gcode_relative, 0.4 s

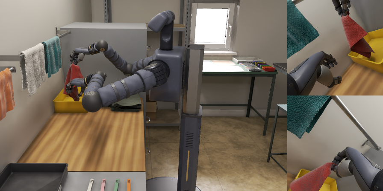R 656 -107 327, 50 1 -87, 87 2 50, 2, tips 15 44 122, 19 61 126, 4 61 126, -13 54 121, -27 55 110. L 574 80 187, 46 -9 -89, -87 18 -46, 40, tips 15 -19 124, 21 -74 125, 4 -74 125, -13 -74 122, -27 -77 110. Base. Camera -159 1534 731, 20 -92 -33, -98 -22 1

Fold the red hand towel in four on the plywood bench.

T1 G91 G1 X0.0 Y0.0 Z0.0 A0.0 B0.0 C0.0 S0.0
T2 G91 G1 X0.0 Y0.0 Z0.0 A0.0 B0.0 C0.0 S40.2
